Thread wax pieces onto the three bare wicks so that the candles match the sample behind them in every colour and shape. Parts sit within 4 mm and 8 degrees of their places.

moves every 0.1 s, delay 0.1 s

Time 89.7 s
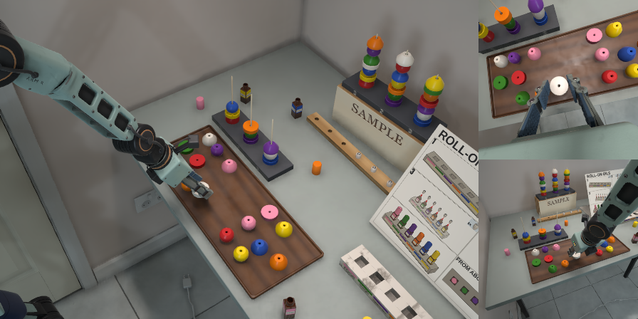C548 R474750456542587527555499416043e402618412

R512472543500497500500
R513474546501496500500e512505495
R513475547501496500500e514509498
R513475546501496500500
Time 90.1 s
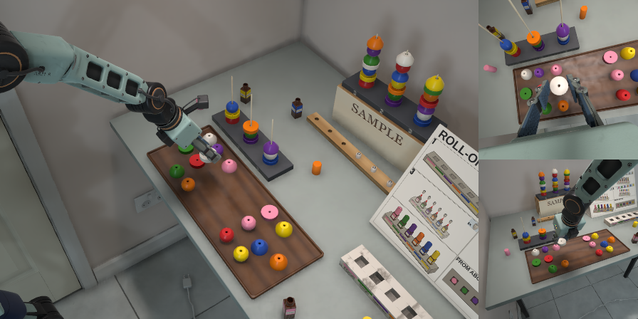C548 R479737475540587528558499419043e405617409

R512476547501495500500
R513475548501495499500
R513476547501495499500
R512476547501496499500
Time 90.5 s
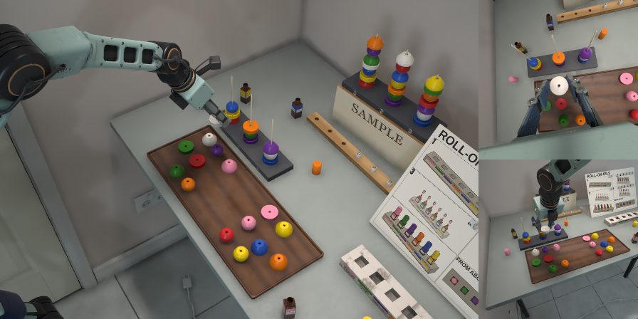C548 R485726496538587531564500423043e410624412

R512477546501497499500
R512477545501497499500
R511479540
R509483533501499499500
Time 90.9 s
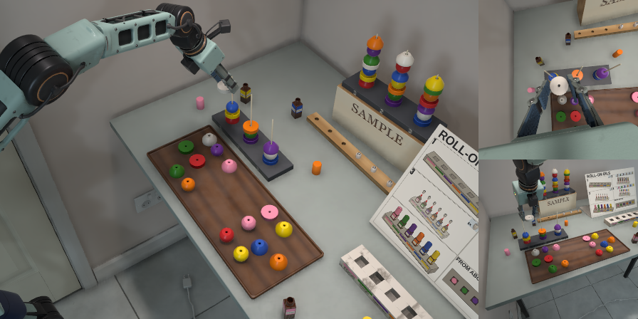C548 R490715516536587533568500426043e414635421

R507486525
R506490518
R504493512
R502496508
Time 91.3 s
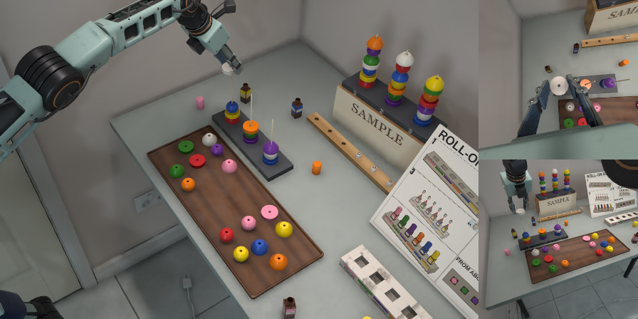C548 R492710526536587534568500427043e414648431

hold
R501499501
hold
hold
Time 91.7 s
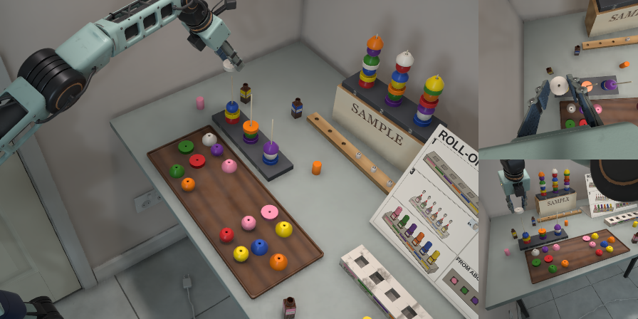C548 R493709527537586534568500427043e414651433

R500500500499500500500
hold
hold
hold
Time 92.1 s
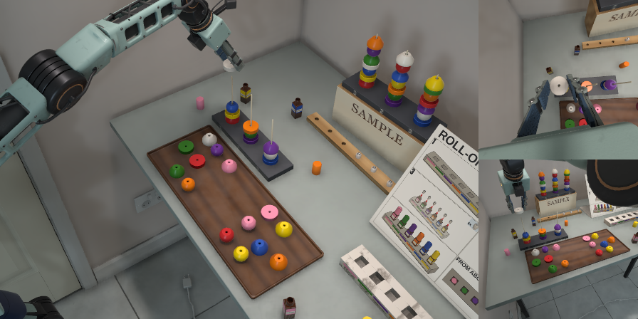C548 R493709527537587534568500427043e413652434

R500507500
R500514500
R501517499
R501514499
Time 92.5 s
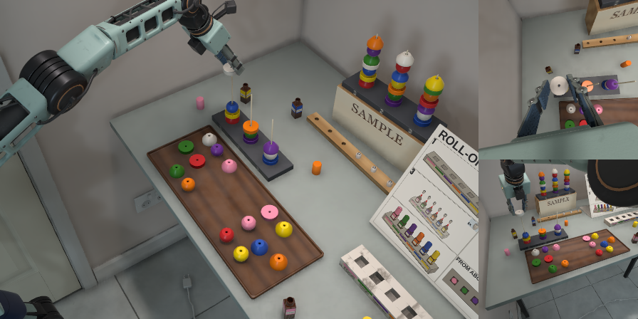C548 R493714527537587534568500427043e414652434

R500511500
R499509500
R499510500
R500514500
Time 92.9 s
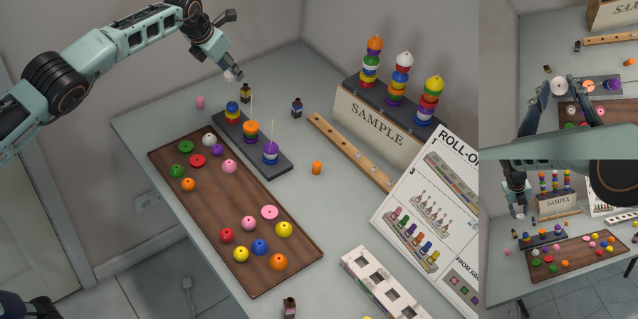C548 R493718527537587534568500427043e414653433

R500524500
R500532501
R499535500
R499532500
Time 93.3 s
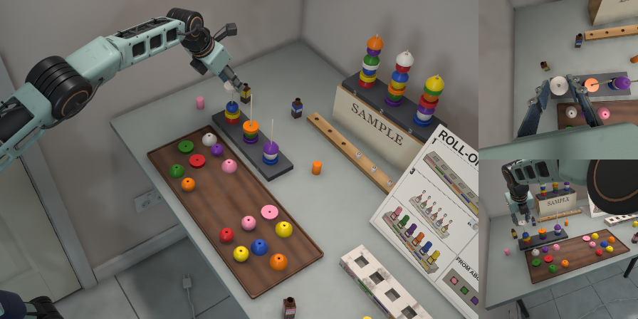C548 R493730527537587533568500427043e415656434

R499527500
R499521500
R499513500
R499508500500500501510
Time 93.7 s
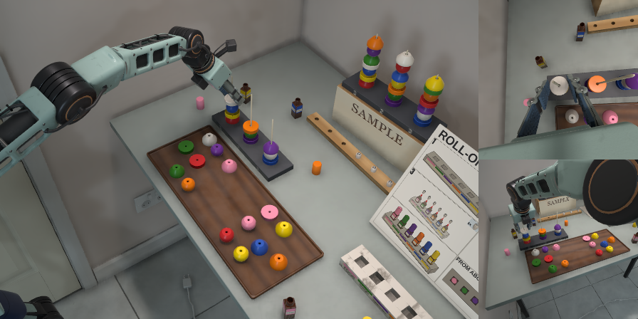C548 R493741527537587534568499427043e416660435

R500504500500500501509
hold
hold
hold
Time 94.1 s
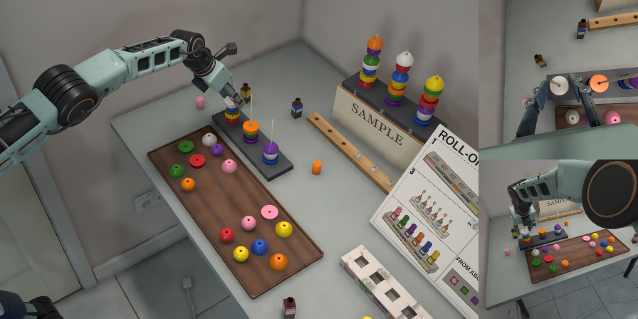C548 R493742527536587534568500427052e417661435

hold
R500492500
R499484500500500499500
R497480496
R495483490
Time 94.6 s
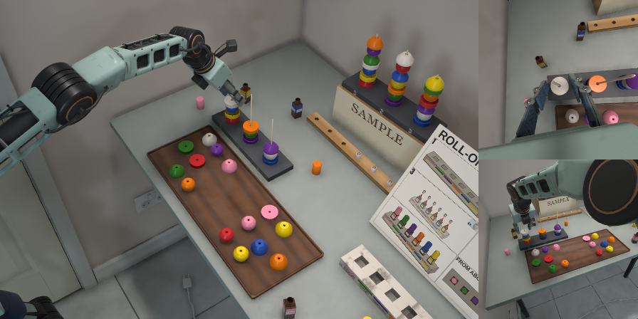C548 R493739527537587534568500427052e416659435

R493491476e503465478
R490498461500501501500e502457470
R492504452500502501500
R496508449500504501500
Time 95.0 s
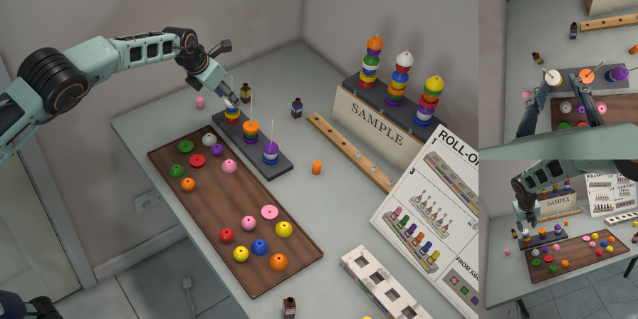C548 R490735517537586534568499426052e416644426

R501511449500505501500
R504511448500506501500
R505510448499507501500
R506509449499507500500
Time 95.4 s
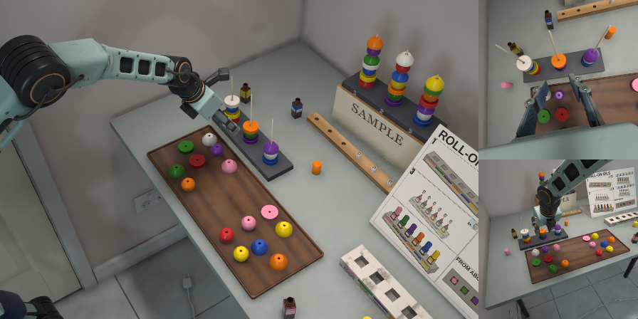C548 R490739495540586532562500422052e415631416

R507509449499507500500
R507509449499508501500
R506508448500508501500
R505507449500508500492
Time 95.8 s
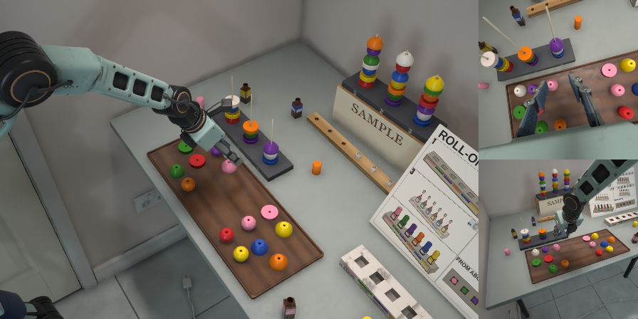C548 R492743472543586527553500415052e413625409

R505508449499508500500
R505508449499507500500
R505508448500506501500
R505507448500505501500
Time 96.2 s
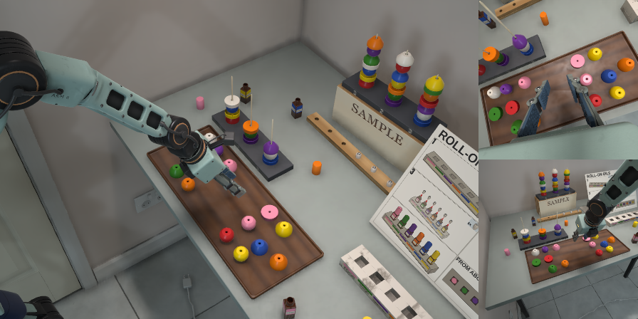C548 R495746449546586522543500410044e412621403

R505507450500504500500
R505507454499503500500
R505506461
R504505468500501500500
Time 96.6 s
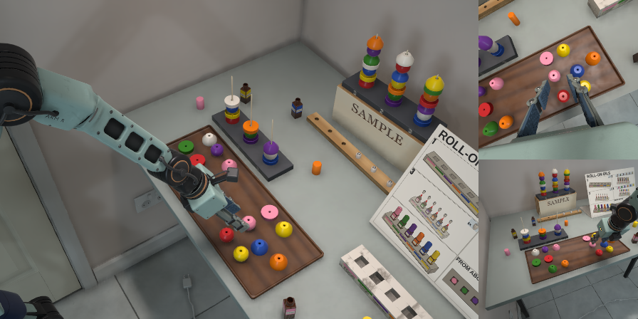C548 R497749427547586519537500407044e415620393

R503504476
R502503483
R502503488
R501502493
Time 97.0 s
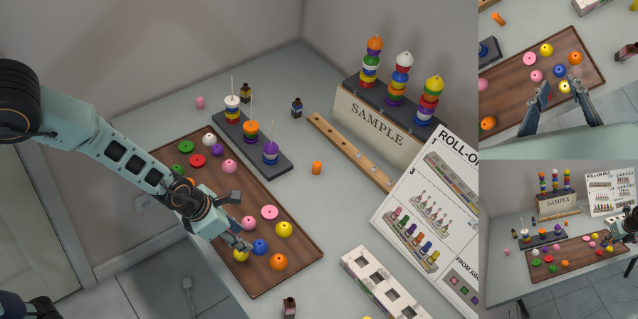C548 R499751416547586518536500407044e417620385

R500500497
R500500499
hold
hold
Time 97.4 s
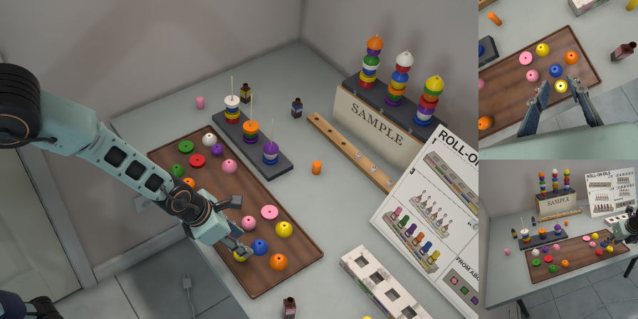C548 R499751413547586518536500407044e417620383

hold
R500506499
R501513499
R501518500
R500518500
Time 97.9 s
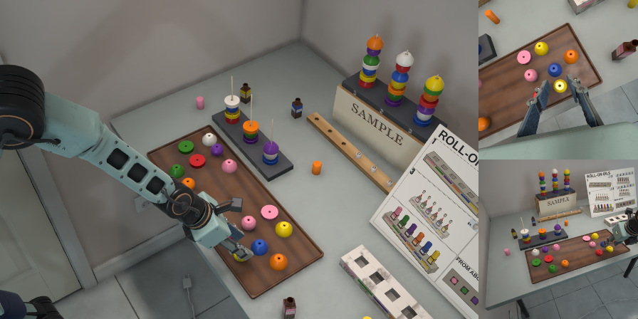C548 R499754413547586518536500407044e419622384

R500513500
R500508500
hold
R500501499
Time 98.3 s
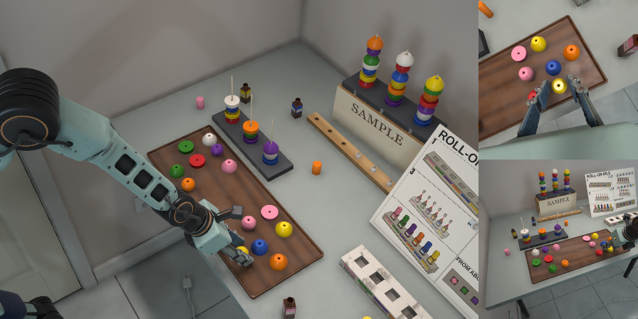C548 R499760413547586518536500407044e422626387

hold
R500500500500500500486
hold
hold
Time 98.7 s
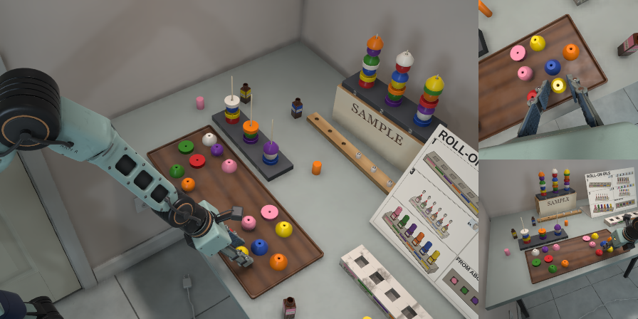C548 R499761413547586518536500407038e422626387

hold
hold
hold
R500495500
R500487500
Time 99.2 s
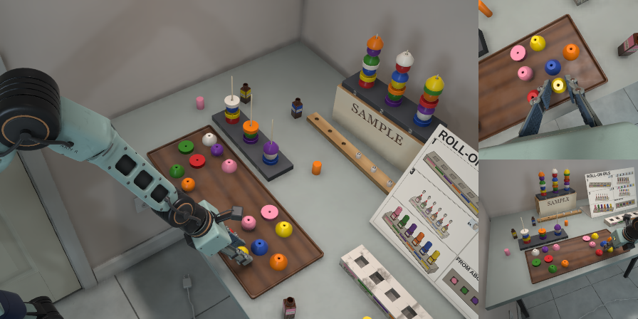C548 R499761413547586518536500407034e422626387

R500480501
R500476504500500501500
R501473514
R503471528500499500500
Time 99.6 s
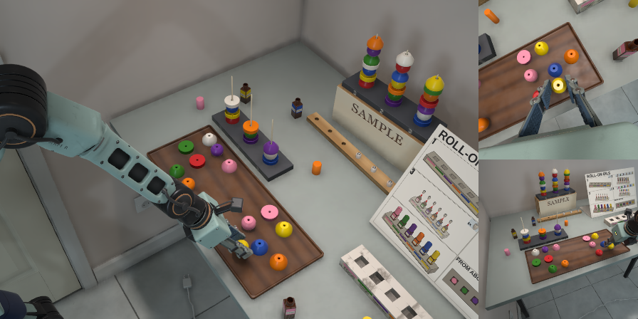C548 R499753414547587518536500407034e418621384

R504474539500498500500
R504477545500497500500e495497510
R504478546500496500500e498500510
R504478548500495499500e499502510
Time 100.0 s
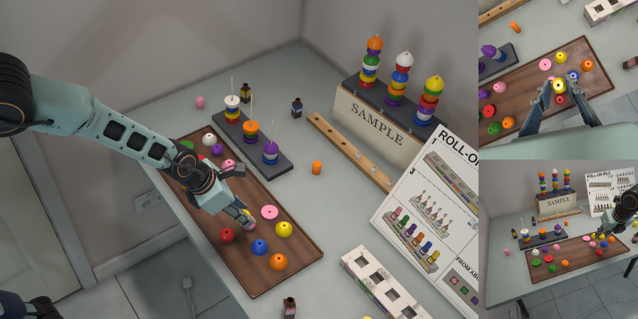C548 R500741429546587519539500408034e414618387

R503480547500494499500e502504510
R503481548501494500500e503506511
R504480548501493500500e505508511
R504480548500493499500e506509512
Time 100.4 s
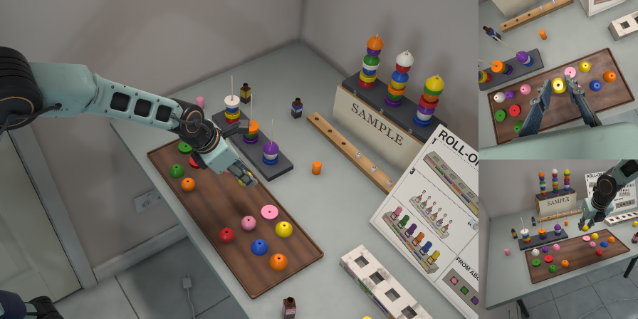C548 R502732451544587523546500411034e415619391

R504480548501493499500e507511514
R504480548501494500500e507513516
R504480548500494500500
R504481548500495499500
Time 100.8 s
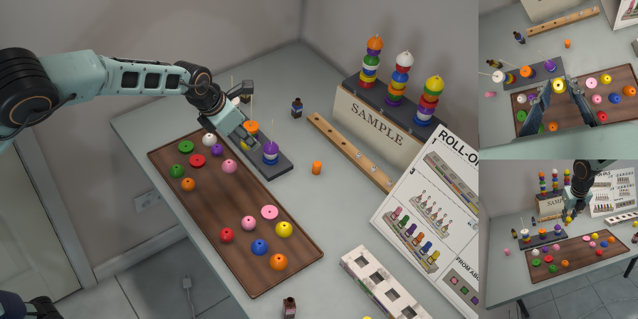C548 R503723472541587528555500416034e418624397

R503481547501496499500
R504481546501496499500
R504483541
R503487534
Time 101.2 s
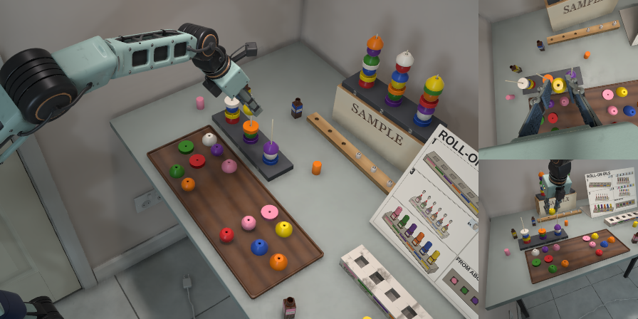C548 R505714492539587530561500420034e420633408

R502488526
R502491519500499499500
R502494513
R501497509
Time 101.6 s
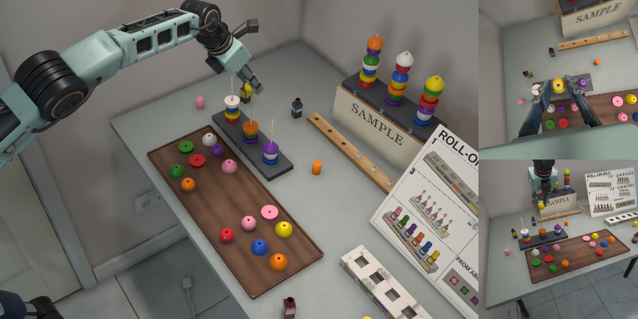C548 R506709504539587531561500421034e420641418

R500498505
hold
hold
R501499500
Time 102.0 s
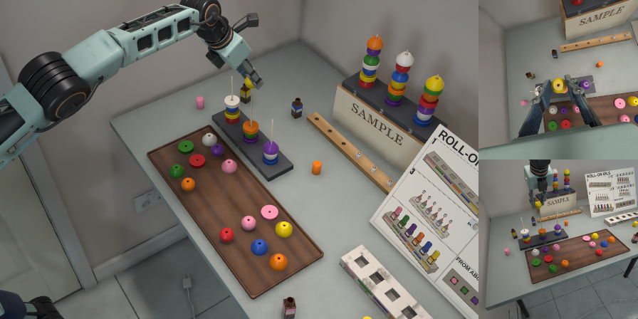C548 R506708507540586531562500421034e420643420

hold
hold
hold
R500507500
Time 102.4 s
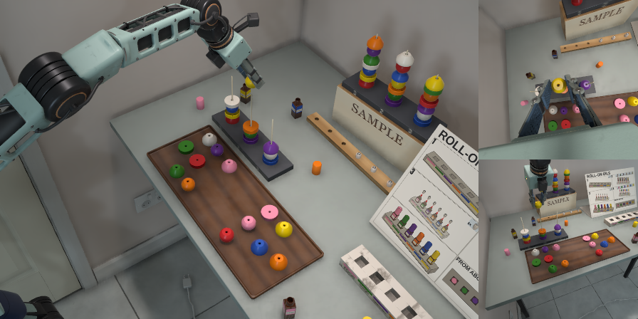C548 R506708507540586531562500421034e420643420

R500514500
R500516500
R500512500
R500510499
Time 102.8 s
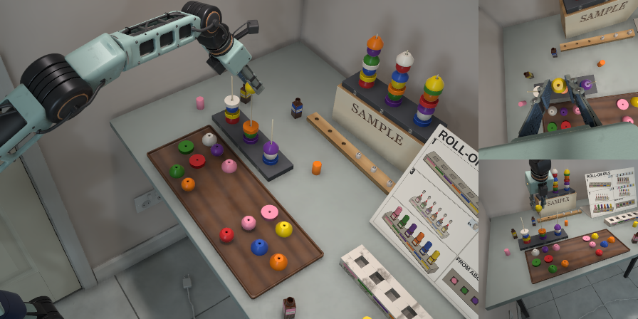C548 R506713507540586531562500421034e421644420

R500509499
R500513500
R499520500
R499531501
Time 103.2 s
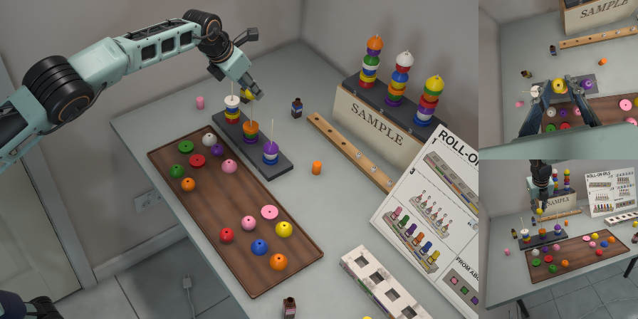C548 R506718507540586531562500421034e421645420

R499538500
R500539500
R500534500
R499527500
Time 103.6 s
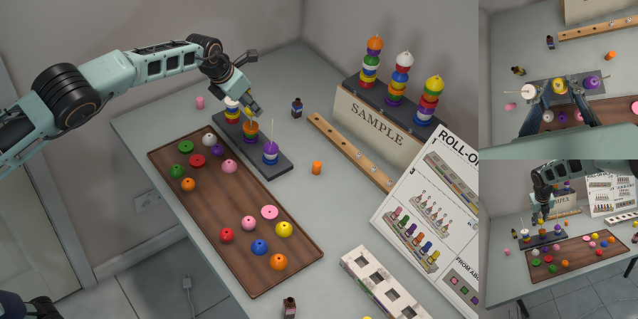C548 R506734507539587531562500421034e423650421

R499521500
R500514500
R500509500500500501518
hold
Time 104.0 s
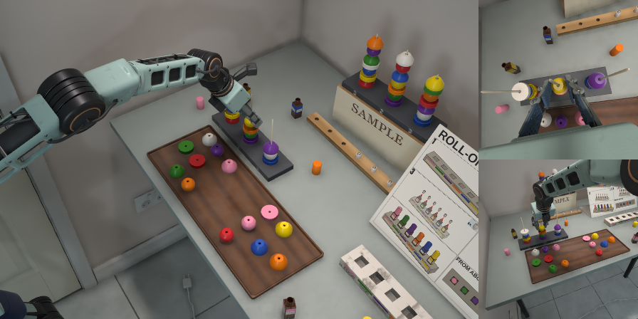C548 R506743507540586531562500421034e424654423

R500500500
hold
hold
hold
R500492500e501497497
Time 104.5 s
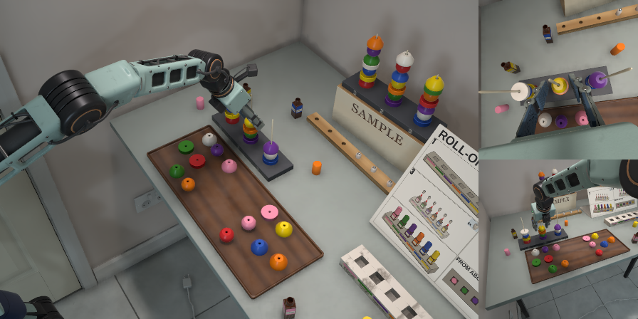C548 R506743507539587531562500421052e424655423

R500483499e500492495
R498480497e498487495
R493483495e496482494
R483493490500501500500e493474491
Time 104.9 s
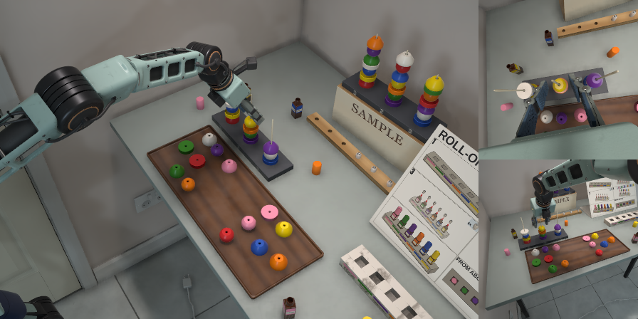C548 R505736506539587531562500421052e424652421

R474506484
R465516481500502500500
R461522478
R458523479499502501500
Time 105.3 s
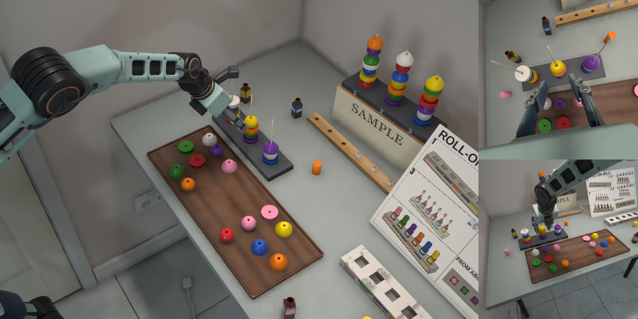C548 R493740500541586531560500420052e419639418

R461520479499503501500
R466516482
R472512486
R479509489
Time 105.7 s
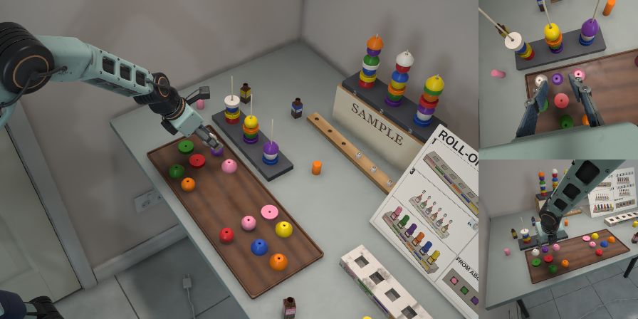C548 R477748491541586529558500418052e408629421

R485506493
R490505495
R494503497
R497501498
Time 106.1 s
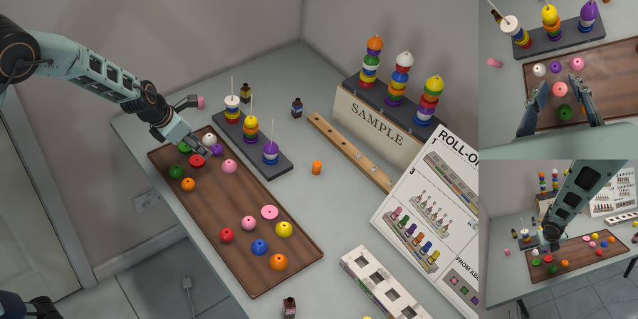C548 R471751488541587529558500418052e402626424

hold
hold
hold
hold
R498504501
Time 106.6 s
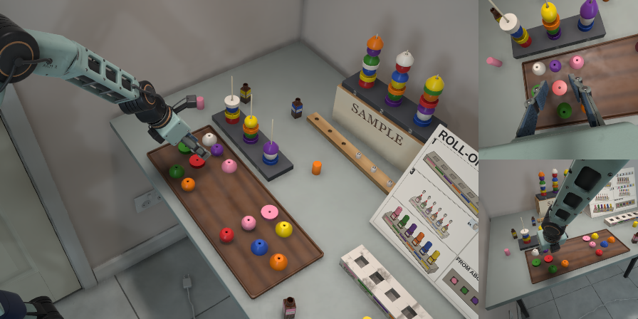C548 R470751488541587529558500418052e402626424

R497509502
R497515501
R499518500
R499517500
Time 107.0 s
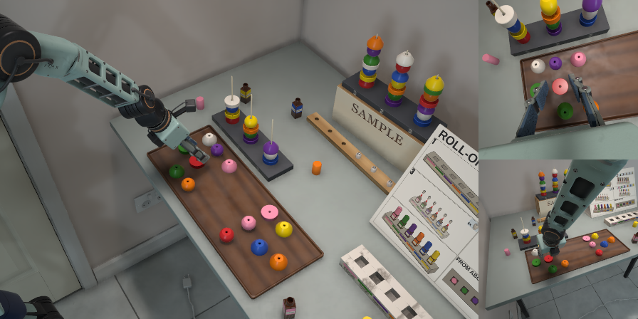C548 R469756488541587529558500418052e401628427

R500514500
R500509500
R500506499
R500503500
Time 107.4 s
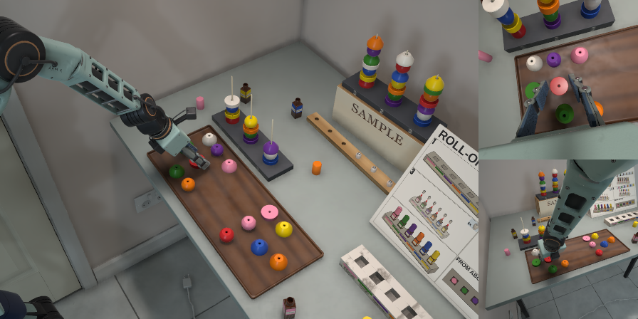C548 R469761488541587529558500418052e401632431

hold
hold
R500500500500501500487
hold
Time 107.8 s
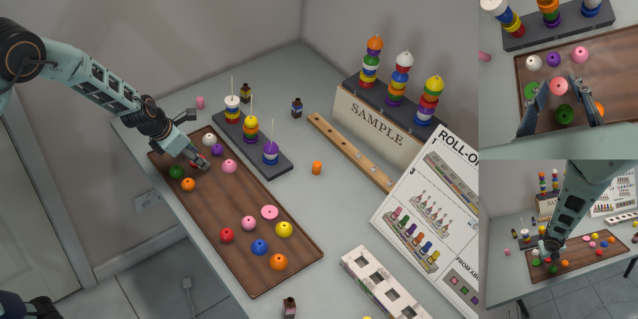C548 R469762488541587529558500418052e401632432

hold
R500499500
hold
hold
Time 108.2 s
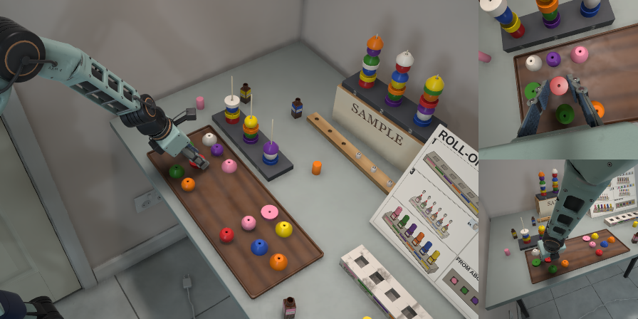C548 R469762489541587528557500418043e401632432

R500499500
R500491500
R501481500
R504472500
R511465500
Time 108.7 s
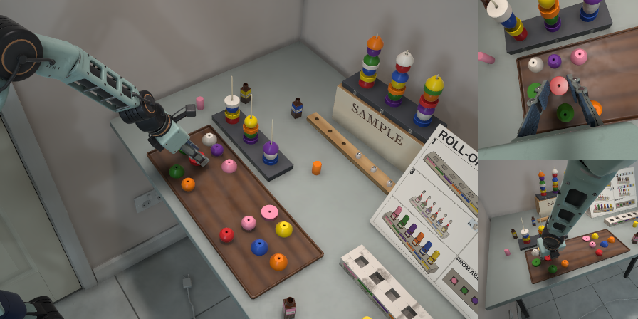C548 R469757489541587528557500418043e400629429

R523462500e520488466
R534463499e526496466
R541466499500501500500e525502471
R542468499
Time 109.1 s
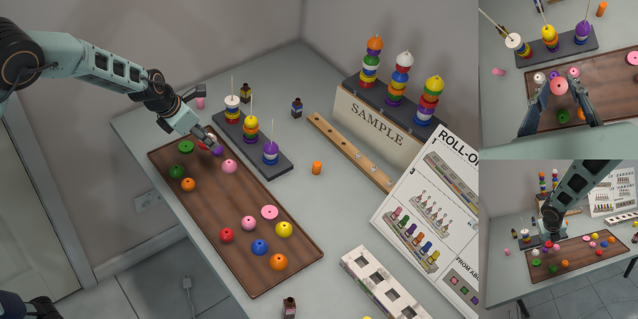C548 R479741488541587528557500418043e407624417

R542467500501501500500
R543467500501502500500
R543469499
R541471500500501499500
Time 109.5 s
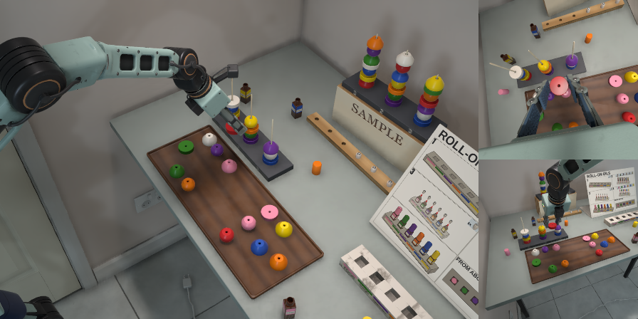C548 R497726488541587527555500416043e417629408

R537475500
R531480501
R523485501
R517489501
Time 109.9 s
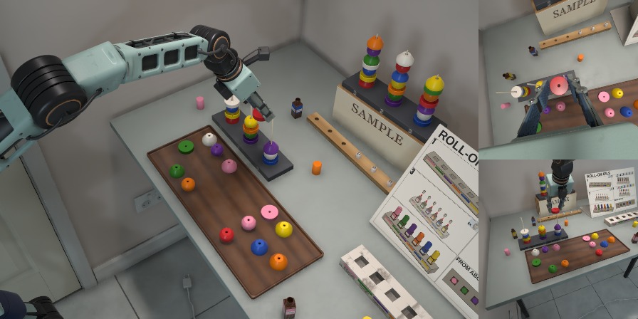C548 R513715487541587527554500416043e423637409

R511493501
R507496501
R503498500
hold
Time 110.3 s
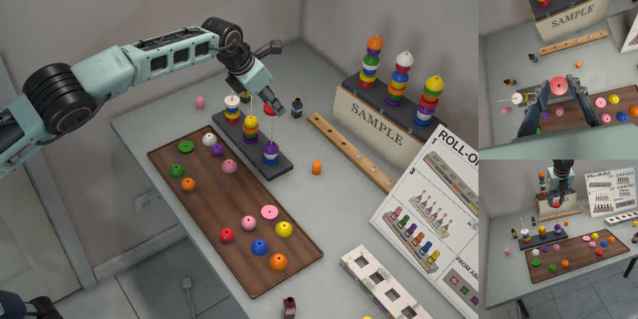C548 R519712487542587527554500416043e425641410

hold
R501500500
hold
hold
